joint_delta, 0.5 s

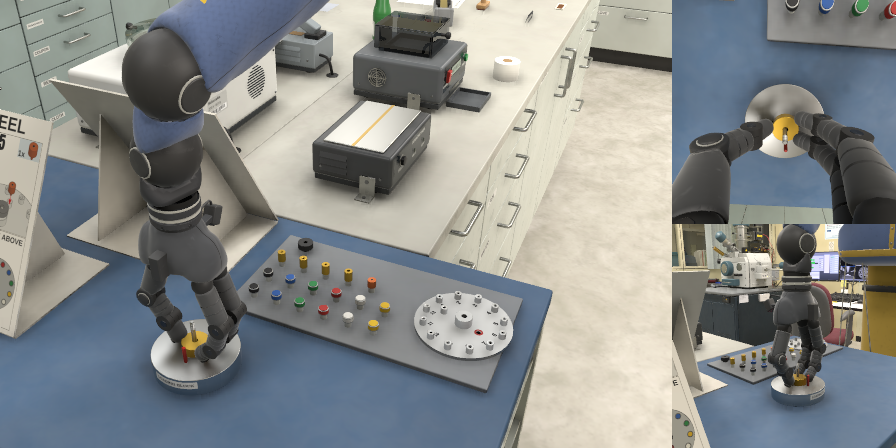R joints 91 1 -123 66 -60 14 -15, 879 89 50, 0 0 -100, -99 12 0, 26, tips 0 -25 176, 15 23 178, -15 23 178. Torso joints 867. Base. Camera 490 667 659, 27 -79 -55, -95 -32 0

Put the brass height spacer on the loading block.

R500500500500500500500510t500496500i500504500m500504500
